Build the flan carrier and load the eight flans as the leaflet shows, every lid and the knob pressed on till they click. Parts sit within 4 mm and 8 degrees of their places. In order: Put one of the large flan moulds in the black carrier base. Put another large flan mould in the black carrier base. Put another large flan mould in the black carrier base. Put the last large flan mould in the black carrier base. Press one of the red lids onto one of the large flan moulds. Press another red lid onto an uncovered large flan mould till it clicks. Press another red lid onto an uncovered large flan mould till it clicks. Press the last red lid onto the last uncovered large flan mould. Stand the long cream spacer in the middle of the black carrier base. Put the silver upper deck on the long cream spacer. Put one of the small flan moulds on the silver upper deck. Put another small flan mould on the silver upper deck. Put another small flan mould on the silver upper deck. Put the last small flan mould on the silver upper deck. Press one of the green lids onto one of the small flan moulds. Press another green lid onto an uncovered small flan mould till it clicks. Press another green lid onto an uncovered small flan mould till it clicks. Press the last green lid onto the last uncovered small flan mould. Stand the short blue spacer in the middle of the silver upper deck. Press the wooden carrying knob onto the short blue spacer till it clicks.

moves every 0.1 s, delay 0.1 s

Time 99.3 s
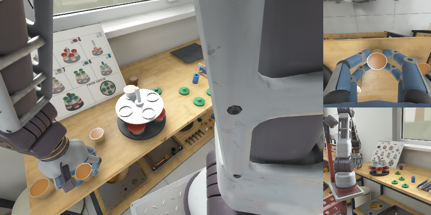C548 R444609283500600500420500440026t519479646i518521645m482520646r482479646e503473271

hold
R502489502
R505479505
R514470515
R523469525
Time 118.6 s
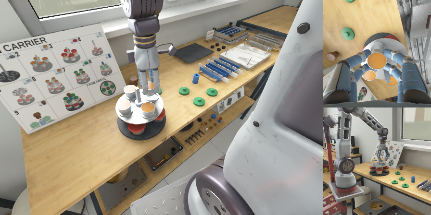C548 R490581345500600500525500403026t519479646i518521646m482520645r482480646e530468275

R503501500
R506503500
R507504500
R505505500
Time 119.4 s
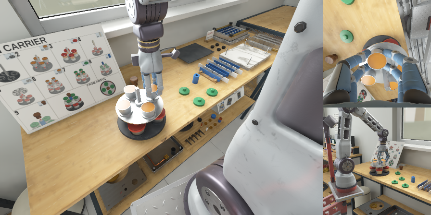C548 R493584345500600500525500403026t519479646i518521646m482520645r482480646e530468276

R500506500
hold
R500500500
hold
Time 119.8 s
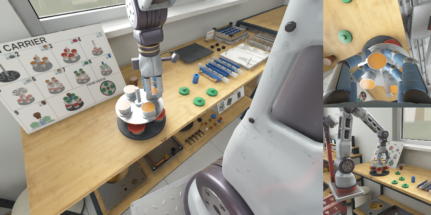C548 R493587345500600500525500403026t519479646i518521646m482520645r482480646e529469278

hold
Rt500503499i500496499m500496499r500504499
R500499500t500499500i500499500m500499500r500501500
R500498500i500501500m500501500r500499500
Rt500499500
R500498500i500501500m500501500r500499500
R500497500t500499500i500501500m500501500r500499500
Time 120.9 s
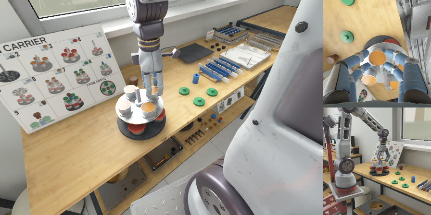C548 R494581346500600500523500403041t519471646i518528646m482528646r482472646e531468275

R532495528500513500500t500499501m500501501
R538506534500516500500
R540516536500518500500
R540522534500519499500
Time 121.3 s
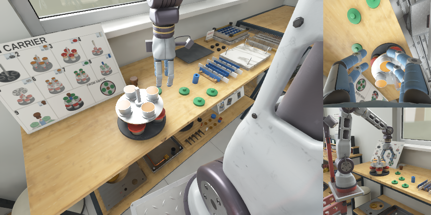C548 R505579355499600500507500400045t519469647i518530646m482530647r482470646e532469278

R539528532500519499500
R538532530501519499500
R537535527501518499500
R535536523501517499500
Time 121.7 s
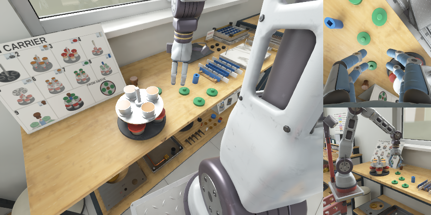C548 R521589368499600499481499402045t519469647i518530646m482530647r482469646e533472293

R529534518501513500500
R521529512501509500500
R511519506500505499500
R504510502500502499500
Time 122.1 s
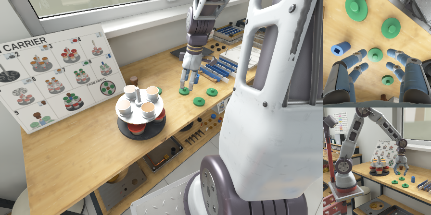C548 R533604376499600500462500408045t519469647i518530646m482530647r482469646e536477308

R500504500
hold
hold
hold
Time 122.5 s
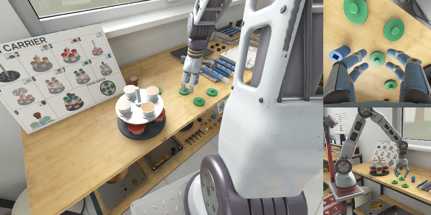C548 R534606376500600500461500408045t519469647i518530646m482530647r482469646e536477308

R499502500t500504500i500497501m500496500r500503501
R498506500t500508500i500494501m500492500r500506501
R498509501t500510500i500491500m500490500r500509500
R499510500t500511500i500489500m500489500r500511500
R500510500t500511500i500488500m500488500r500512500
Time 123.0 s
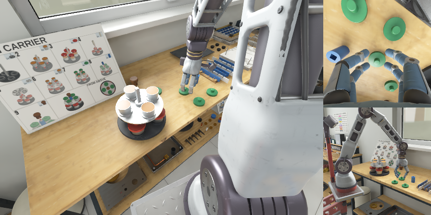C548 R533608376500600500461500408030t519478647i518524647m482522647r482476647e535478310

R500510500t500506500i500489500m500494500r500511500
Rt500506500i500494500m500494500r500505500
Rt500502499i500498499m500497499r500502499
R500501499t500504498i500495497m500492497r500507497
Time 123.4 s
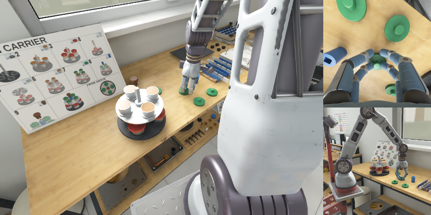C548 R533611376500600500461500408009t519487647i518513647m482515647r482484647e535479312

Rt500505497i500492496m500489495r500511495
Rm500489496
hold
hold
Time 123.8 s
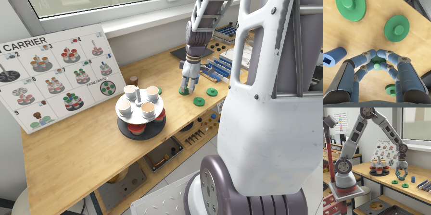C548 R533611376500600500461500408000t519492644i518507644m482514647r482485646e535479312

R498489498
R493476495
R483464486
R473461479
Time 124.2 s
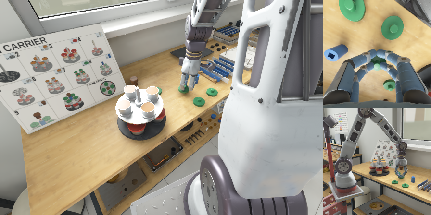C548 R531605375500600500461500408000t519492644i518506643m482514647r482485646e535477308

R466459473
R464461472500499500500
R463462471
R463463471
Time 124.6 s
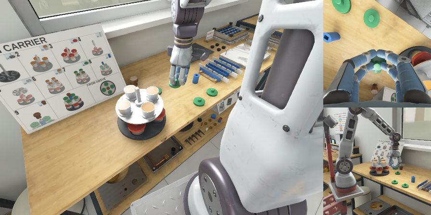C548 R518589364501600501462501408000t519492644i518506643m482514647r482485646e532471291

R462464471
R461465471499499501500
R461470471
R464476473
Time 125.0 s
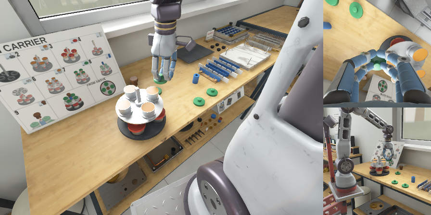C548 R500573351500600501463501407000t519492644i518506643m482514647r482485646e533468273

R474488480
R484499488
R493506495
R497506499
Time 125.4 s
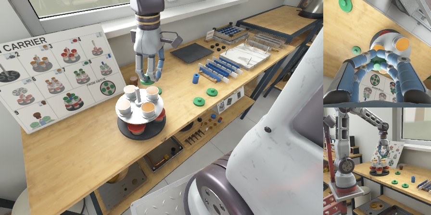C548 R493571345500600500463500407000t519492644i518506643m482514647r482485646e533468270

R500504500
R500502500
R500501500
hold
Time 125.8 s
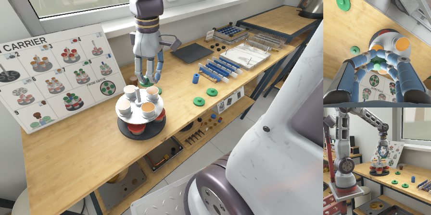C548 R492572345500600500463500407000t519492644i518506643m482514647r482485646e533468271

hold
hold
R506504497
R511508495
R512512495
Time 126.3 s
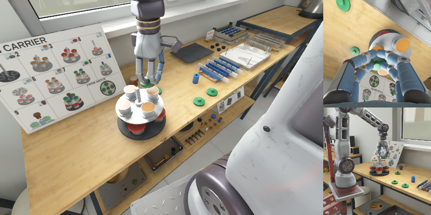C548 R494573345500600500463500407000t519492644i518506643m482514647r482485646e533468271

R508514496
R504513498
R502510499
R500509500
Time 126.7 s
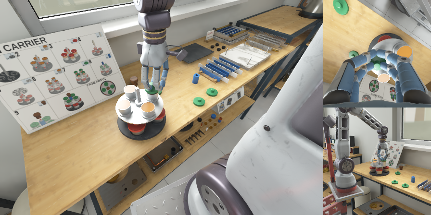C548 R497579343500600500463500407000t519492644i518506643m482514647r482485646e533468271

R500509500
R500509500
R500509500
R500510500
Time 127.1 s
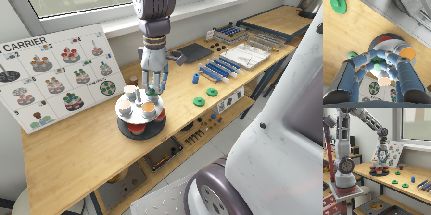C548 R497582343500600500463500407000t519492644i518506643m482513646r482485646e533468272

R500512500
hold
Rr500511497
hold
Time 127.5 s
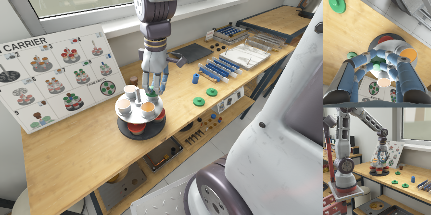C548 R497583344499600500463500407000t519492644i518506643m482513645r482484645e532468273

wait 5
R499505500m500491498
R499501500t500497501i500503501m500496500r500506499
R500498500t500489502i500512502m500506501r500497500
R500495500t500484502i500518503m500512501r500491500
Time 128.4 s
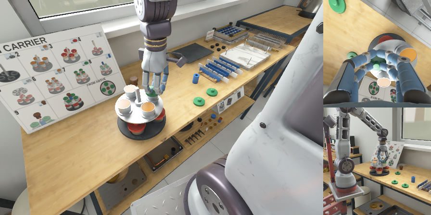C548 R497582343499600500463500407001t519491645i518507644m482513645r482484646e533468272

R500494500t500486501i500516502m500513501r500490500
R500492500t500492501m500510501r500492501
R502488501m500504501r500497501
R506484502500502500500m500501500
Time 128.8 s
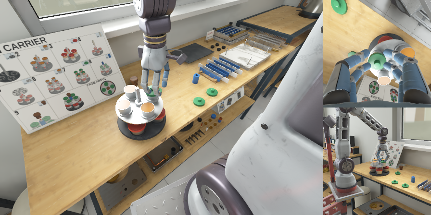C548 R497580343500600500463500407033t519475646i518524646m482525646r482475646e533468271

R519485506500507500500
R533490511500511500500
R544499516500514500500
R548507519500515499500
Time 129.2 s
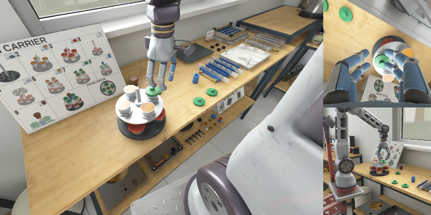C548 R504575346499600500455500411035t519474647i518525646m482526647r482474647e535467268

R548514521500517499500
R547518521500518499500
R545521521500518499500
R544522521500518499500
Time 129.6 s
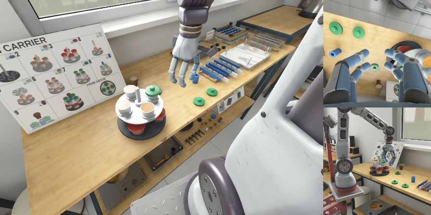C548 R523579353499600500436499423035t519474647i518525646m482526646r482474647e536468273

R543523521501518499500
R543523521501519499500
R543524521500518499500
R543525521500518499500
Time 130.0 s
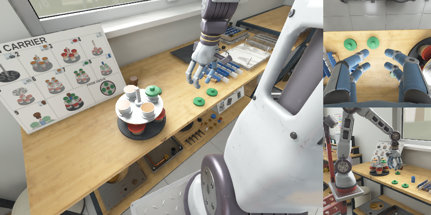C548 R543589363500600500417500445035t519474647i518525646m482526646r482474647e539470289

R543526519501517499500
R541526518501516500500
R533526514500512500500
R523523509500509499500
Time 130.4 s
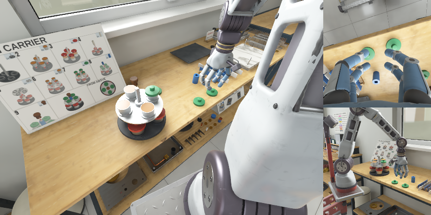C548 R560599370499600500406499465035t519474647i518525646m482526646r482474647e546475302

R512516504
R504509501
R500504500
hold
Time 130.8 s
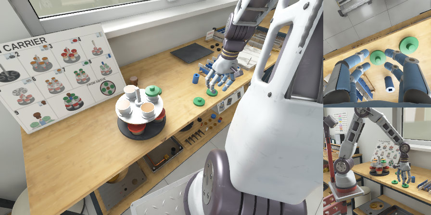C548 R564605372500600500405500470035t519474647i518525646m482526646r482474647e548477306

R500501500
hold
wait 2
R499506500500501500500t500504500i500497500m500497500r500504500
R498512499500501501500t500508500i500494500m500493500r500508500
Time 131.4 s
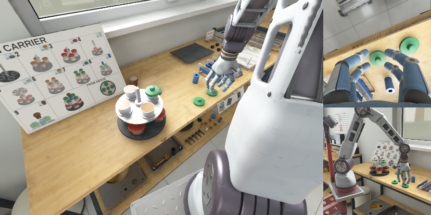C548 R564606372500600500404500471034t519475647i518525646m482525646r482475647e548477306

R498515499t500510500i500491500m500490500r500511500
R499511500t500511500i500489500m500489500r500511500
R500507501t500506500i500491500m500495500r500506500
R500503500t500504500i500495500m500495500r500505500
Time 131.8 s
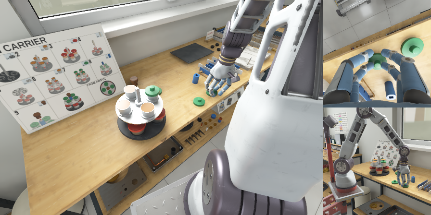C548 R564611371499600500404499471013t519486647i518516646m482516647r482485647e548478309

Rt500502499i500499499m500497499r500504498
Rt500505498i500496498m500492497r500509497
Rt500506497i500492497m500489496r500512495
Rm500489496
hold
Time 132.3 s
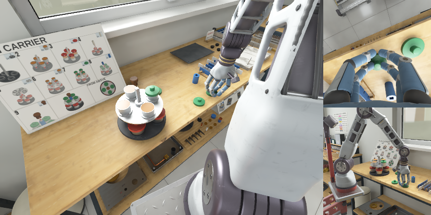C548 R564611371499600500404499471001t519492645i518509645m482515647r482486647e548479309

R499495499i500498499
R496484498t500498501i500503501m500495498r500506498
R488474493
R476468485500501500500t499500500i500501500m500492497r500508497
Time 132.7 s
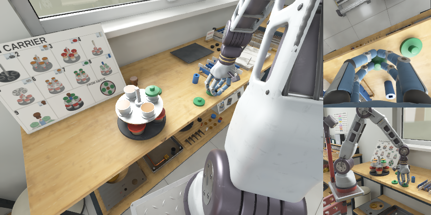C548 R563609371499600500404499471000t519493645i518507644m482515647r482486647e548477307

R465468477500502500500t500503499i500496498m500489496r500511496
R459471473500503500500i500496498
R458475472500503500500t500502499
R457476471499503500500
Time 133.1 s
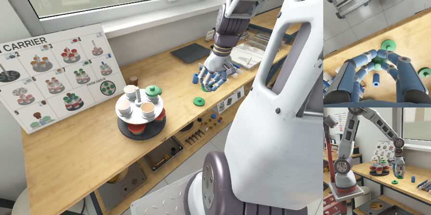C548 R548595362500600501403500474000t519493645i518507644m482515646r482487647e539470288

R456477470t500498501i500503501m500494498r500506498
R456478470499503501500
R456478470500503501500t500499500i500501500m500492497r500508497
R456478471500503501500t500503498i500496498m500489496r500511495
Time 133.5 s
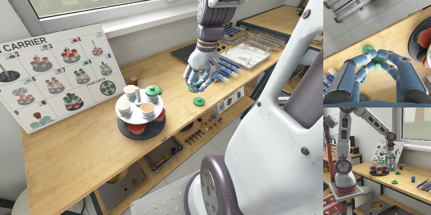C548 R533587351501600500403501477001t519492645i518509644m482515646r482486647e536468275

R455478470500503501500
R455479471499503501500t500502499i500497499r500511496
R455479472499503500500
R454479473499503500500t500498501i500503501m500494498r500505498
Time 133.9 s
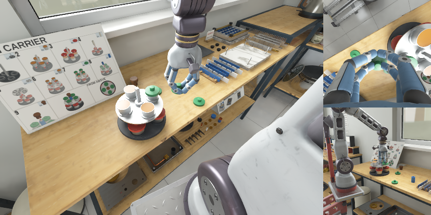C548 R513577338501600500402501482000t519494644i518507643m482515646r482487646e539467259

R455480473r500506498
R456483474500502501500t500500501i500501500m500492497r500508497
R464491479t500503499i500496499m500489496r500511496
R476501487499501501500t500503499
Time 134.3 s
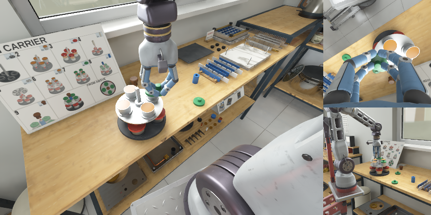C548 R497570329501600501401501485001t519492645i518509644m482515646r482486647e542468256

R488507495
R495507499r500511496
R498505500t500498501i500503501m500494498r500506498
R500503500
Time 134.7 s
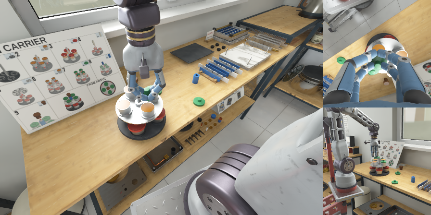C548 R491572325501600500401501485000t519494645i518507644m482515646r482486647e541468258

Rt500499500i500501500m500492498r500508497
R500500500t500503499i500496499m500489497r500511496
Rm500489496
Rt500502499
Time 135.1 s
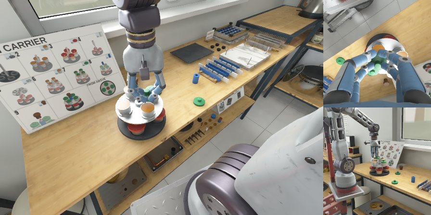C548 R491572325500600500401500485000t519493645i518508644m482515647r482486647e541468258

hold
R500501499t500495502i500504503m500495500r500503500
R500504493r500504500
R500508488m500494500
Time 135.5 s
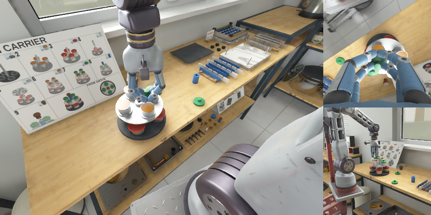C548 R491573325500600500401500485002t519491646i518509646m482515647r482485647e542468257

R500512487m500493498r500506498
R499515490m500492498r500507498
R499514494r500508498
R500511498m500491497r500509497
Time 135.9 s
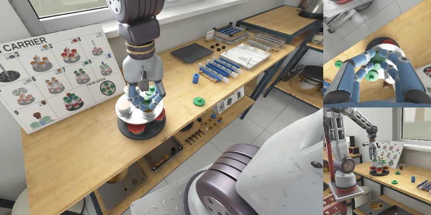C548 R490577321500600500401500485006t519489647i518511647m482515648r482485648e542468257

R501509500
R500509500m500490496r500510496
R500509500r500511496
R500509500m500489496
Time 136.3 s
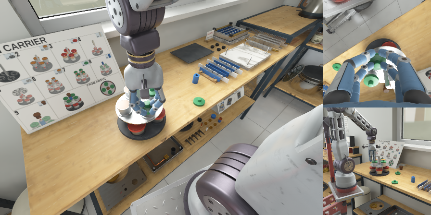C548 R490581320500600500401500485006t519489647i518511647m482514648r482485648e541468259

R500511500r500512495
R500513500m500489496r500513495
R500512501r500514495
Rm500489497r500516496
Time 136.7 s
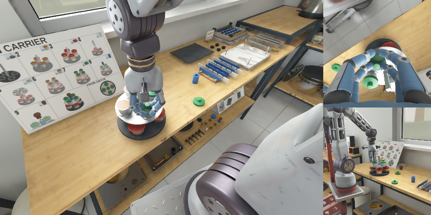C548 R490582320500600501401500486006t519489647i518511647m482513646r482484647e541468259

R500511501r500517496
Rr500517496
Rm500488498r500518496
R500508501t500496500i500505500m500493499r500514496
R500503501t500492500i500508500m500498499r500510496
